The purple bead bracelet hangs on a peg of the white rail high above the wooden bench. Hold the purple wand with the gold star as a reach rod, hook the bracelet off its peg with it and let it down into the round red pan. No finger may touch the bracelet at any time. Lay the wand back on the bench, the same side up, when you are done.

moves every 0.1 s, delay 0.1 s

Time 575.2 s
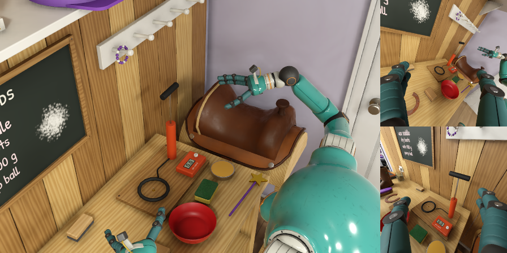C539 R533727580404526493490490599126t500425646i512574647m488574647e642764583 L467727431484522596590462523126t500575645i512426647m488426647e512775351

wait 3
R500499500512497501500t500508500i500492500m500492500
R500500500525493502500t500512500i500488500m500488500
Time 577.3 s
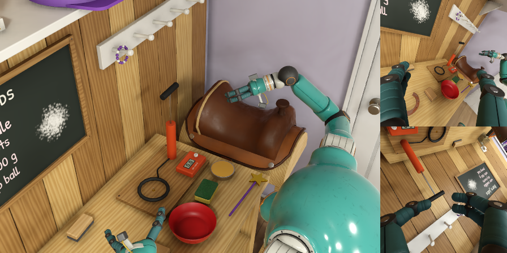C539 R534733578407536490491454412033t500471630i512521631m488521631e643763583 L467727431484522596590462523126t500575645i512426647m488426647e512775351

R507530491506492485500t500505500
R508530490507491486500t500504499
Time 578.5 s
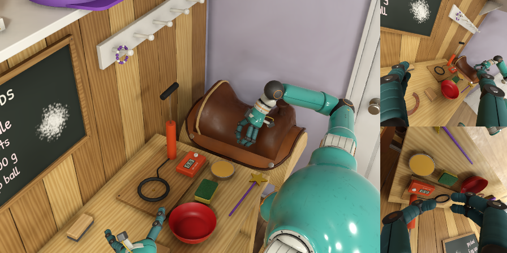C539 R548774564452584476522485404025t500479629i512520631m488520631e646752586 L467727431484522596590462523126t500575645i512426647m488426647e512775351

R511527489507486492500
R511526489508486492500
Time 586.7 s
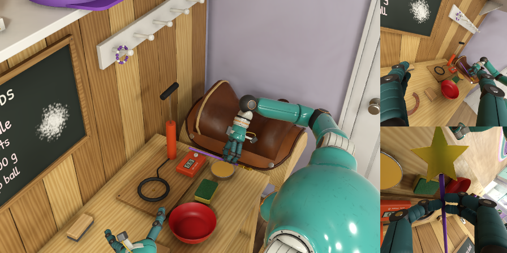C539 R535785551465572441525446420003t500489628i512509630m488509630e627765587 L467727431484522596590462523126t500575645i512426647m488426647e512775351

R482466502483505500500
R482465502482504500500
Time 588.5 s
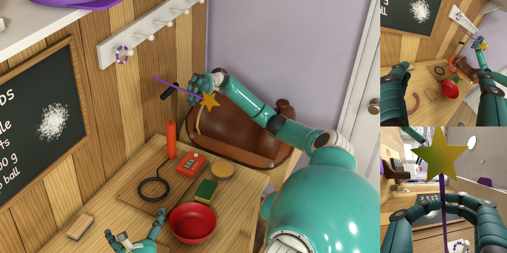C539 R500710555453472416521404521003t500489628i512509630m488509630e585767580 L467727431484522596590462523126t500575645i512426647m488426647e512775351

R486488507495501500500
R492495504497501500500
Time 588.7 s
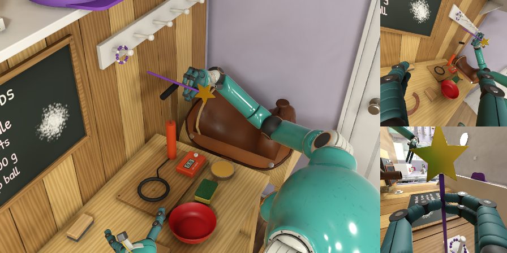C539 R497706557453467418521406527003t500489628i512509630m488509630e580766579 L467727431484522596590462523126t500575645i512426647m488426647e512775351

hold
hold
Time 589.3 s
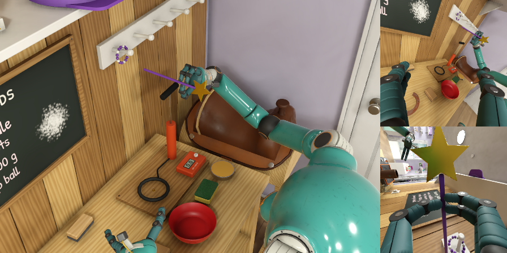C539 R493702558452464420521407530003t500489628i512509630m488509630e577765578 L467727431484522596590462523126t500575645i512426647m488426647e512775351

R478479495
R478481498
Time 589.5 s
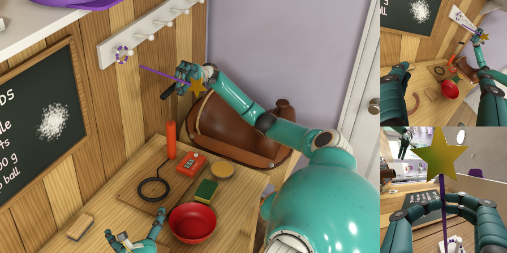C539 R491699557452464420521407530003t500489628i512509630m488509630e573761577 L467727431484522596590462523126t500575645i512426647m488426647e512775351

R479486500
R480491504
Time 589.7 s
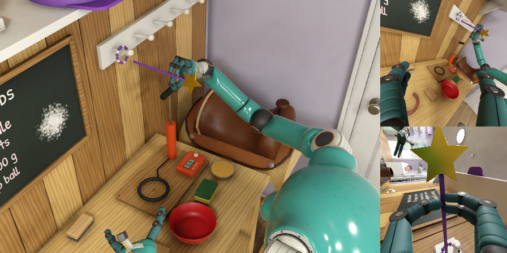C539 R484694556453464420521407530003t500489628i512509630m488509630e568756576 L467727431484522596590462523126t500575645i512426647m488426647e512775351

R481494507
R481498509
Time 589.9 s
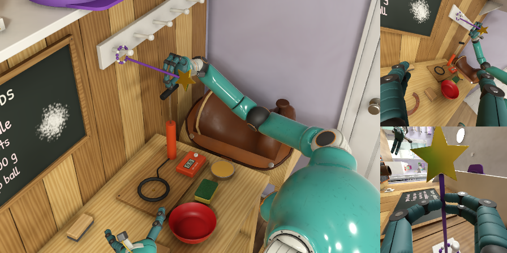C539 R480691556453464420521407530003t500489628i512509630m488509630e564751574 L467727431484522596590462523126t500575645i512426647m488426647e512775351

R482500509
R485500508
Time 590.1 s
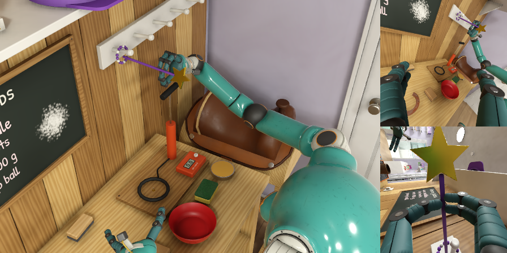C539 R476691558453464420521407530003t500489628i512509630m488509630e561747573 L467727431484522596590462523126t500575645i512426647m488426647e512775351

R488500506
R491500503
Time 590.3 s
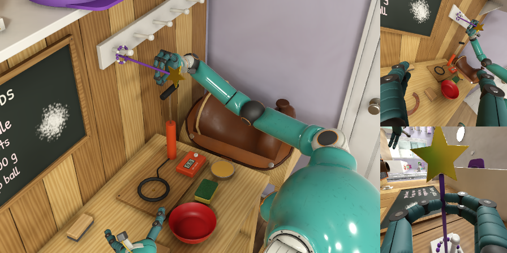C539 R472691560453464420521407530003t500489628i512509630m488509630e558742571 L467727431484522596590462523126t500575645i512426647m488426647e512775351

R493499499
R494496495t500513492i500488492
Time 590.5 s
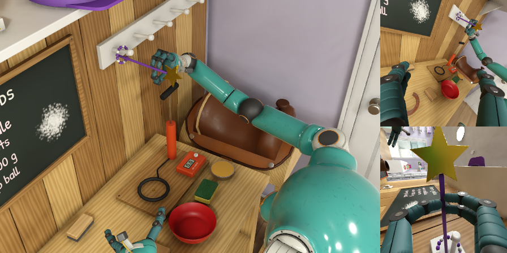C539 R470691561453464420521407530003t500489628i512509630m488509630e556739570 L467727431484522596590462523126t500575645i512426647m488426647e512775351

R495492493
R497490494
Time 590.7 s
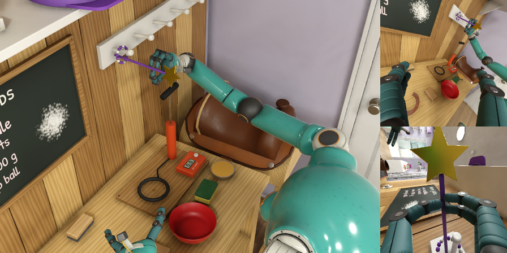C539 R469691560452464420521407529003t500489628i512509630m488509630e555738569 L467727431484522596590462523126t500575645i512426647m488426647e512775351

R498488495
R499487497
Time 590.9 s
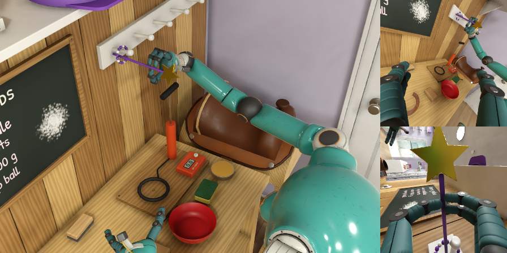C539 R468688559452464420521407529003t500489628i512509630m488509630e555736568 L467727431484522596590462523126t500575645i512426647m488426647e512775351

R500487500
R502488503
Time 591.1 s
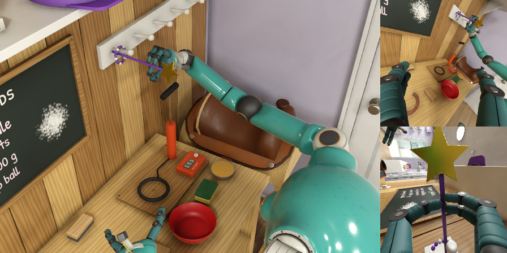C539 R468685558452464420521407529003t500489628i512509630m488509630e554735568 L467727431484522596590462523126t500575645i512426647m488426647e512775351

R503489506
R504492508
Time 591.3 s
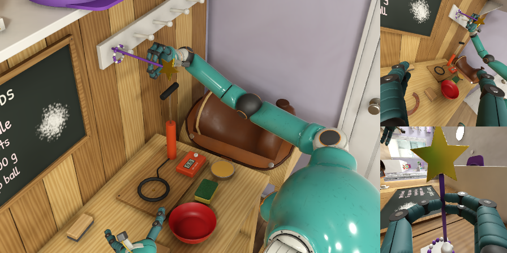C539 R468682558452464420521407529003t500489628i512509630m488509630e554732567 L467727431484522596590462523126t500575645i512426647m488426647e512775351

R505494508
R504497506
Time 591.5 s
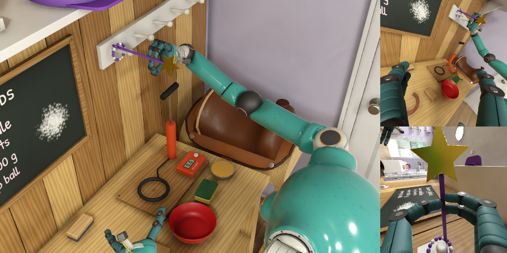C539 R469681560452464420521407529003t500489628i512509630m488509630e554729568 L467727431484522596590462523126t500575645i512426647m488426647e512775351

hold
hold
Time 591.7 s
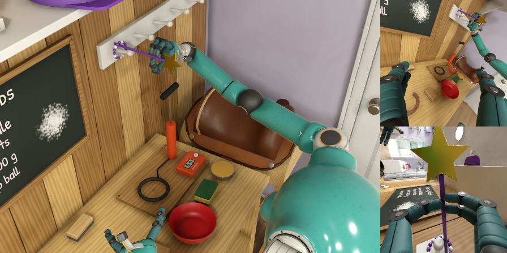C539 R470680561452464420521407529003t500489628i512509630m488509630e555728568 L467727431484522596590462523126t500575645i512426647m488426647e512775351

hold
R505501497
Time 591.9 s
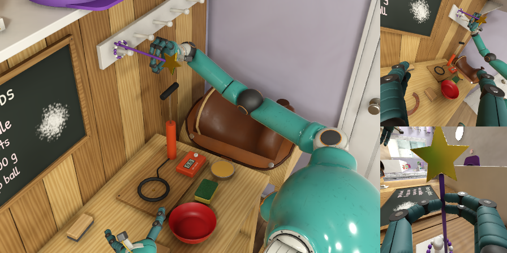C539 R470680562452464420521407529003t500489628i512509630m488509630e555728568 L467727431484522596590462523126t500575645i512426647m488426647e512775351

R511501494e511523511
R517501492e515527514
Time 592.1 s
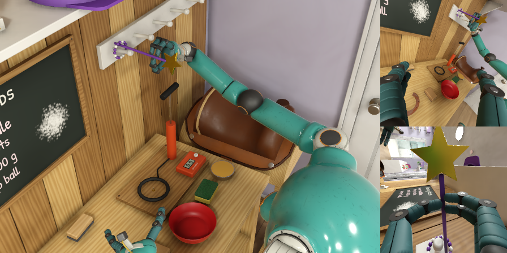C539 R471680561452464420521407529003t500489628i512509630m488509630e555730569 L467727431484522596590462523126t500575645i512426647m488426647e512775351

R521499490e516527513
R524499487e517527512
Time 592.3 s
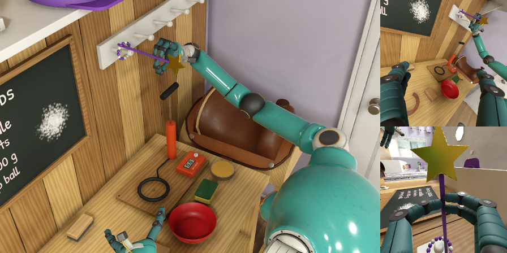C539 R474680559452464420521407529003t500489628i512509630m488509630e559736572 L467727431484522596590462523126t500575645i512426647m488426647e512775351

R525499485e518524512
R525503481503500499500
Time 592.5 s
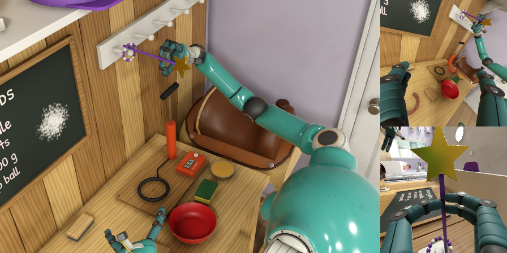C539 R479680556452464420521407529003t500489628i512509630m488509630e563742574 L467727431484522596590462523126t500575645i512426647m488426647e512775351

R522512476506501497500
R516521471510502495500
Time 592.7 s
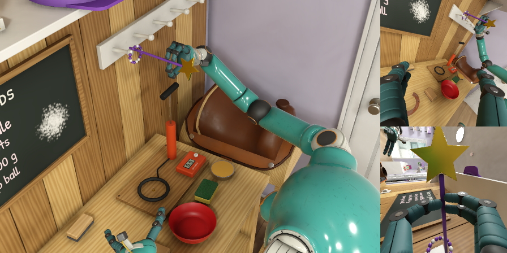C539 R485681552451466420520406528003t500489628i512509630m488509630e567747577 L467727431484522596590462523126t500575645i512426647m488426647e512775351

R511530468514503493500
R509536466516502492500
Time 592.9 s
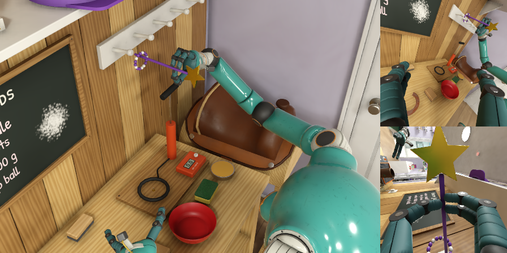C539 R488685546449473418517404521003t500489628i512509630m488509630e572751579 L467727431484522596590462523126t500575645i512426647m488426647e512775351

R509539467516501491500e521500512
R510541469516501491500
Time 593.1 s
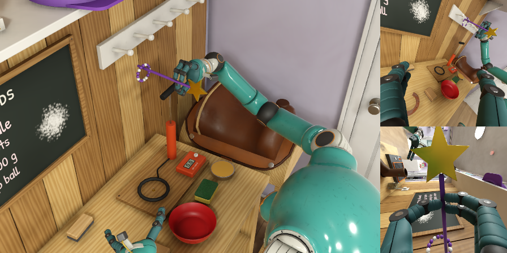C539 R490691541446483417513402512003t500489628i512509630m488509630e576752582 L467727431484522596590462523126t500575645i512426647m488426647e512775351

R511542470516500490500
R513541471516498491500
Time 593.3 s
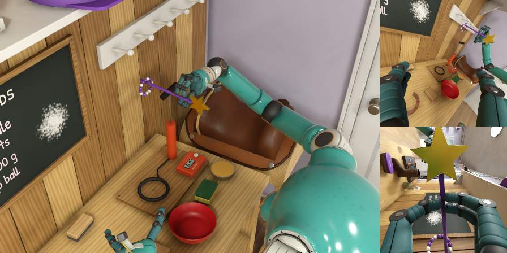C539 R492703532444500417504400497003t500489628i512509630m488509630e581752584 L467727431484522596590462523126t500575645i512426647m488426647e512776351

R515543471516497491500
R517543474515497492500e511493505
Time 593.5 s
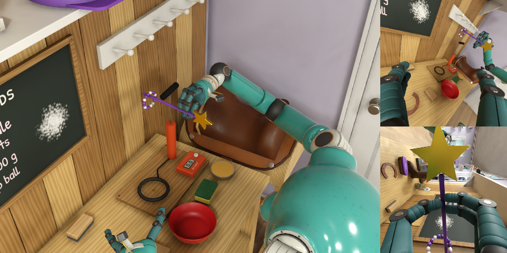C539 R495712525446514417497401485003t500489628i512509630m488509630e584751586 L467727431484522596590462523126t500575645i512426647m488426647e512775351

R519543476515496492500
R521543477515495493500
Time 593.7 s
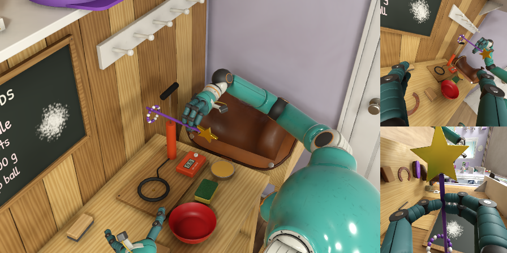C539 R499722519449527418492404474003t500489628i512509630m488509630e587750587 L467727431484522596590462523126t500575645i512426647m488426647e512775351

R522544478514494493500
R524543480513493494500
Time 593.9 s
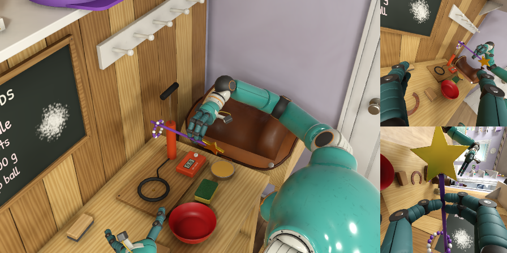C539 R504732514454538420488408463003t500489629i512509630m488509630e588749588 L467727431484522596590462523126t500575645i512426647m488426647e512775351

R525543482513492495500
R526543483512491495500e504502501
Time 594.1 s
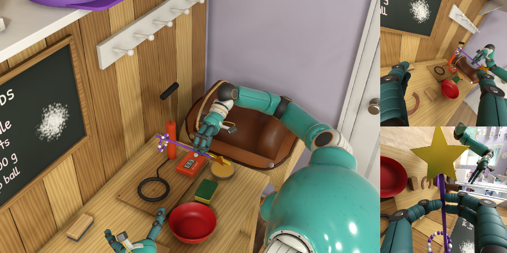C539 R509742510460548422485413454003t500489629i512509630m488509630e590750588 L467727431484522596590462523126t500575645i512426647m488426647e512775351

R527543484511490496500e505503501
R528543487510490497500
